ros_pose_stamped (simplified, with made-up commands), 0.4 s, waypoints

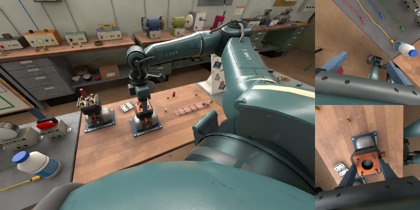R 399 -223 152, 0 1 -100, -95 32 1, 62. L 391 391 259, -1 0 -100, 21 -98 0, 110. Base. Head -40 45. Camera 91 -52 497, 54 -46 -71, -64 -77 0
right_pose: {position: {x: 0.3987, y: -0.2231, z: 0.1524}, orientation: {x: -0.582, y: 0.813, z: 0.003, w: 0.000}}
right_gripper: {position: 0.0617}
left_pose: {position: {x: 0.3905, y: 0.3909, z: 0.2590}, orientation: {x: 0.995, y: 0.104, z: -0.003, w: 0.000}}
left_gripper: {position: 0.1100}
base: {forward: 0.0000, left: 0.0000, turn_left: 0.000}
head: {pan: -0.700, tilt: 0.785}

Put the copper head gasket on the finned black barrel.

right_pose: {position: {x: 0.3988, y: -0.2230, z: 0.1519}, orientation: {x: -0.579, y: 0.815, z: 0.003, w: 0.001}}
right_gripper: {position: 0.0717}
left_pose: {position: {x: 0.3906, y: 0.3909, z: 0.2589}, orientation: {x: 0.995, y: 0.104, z: -0.003, w: 0.000}}
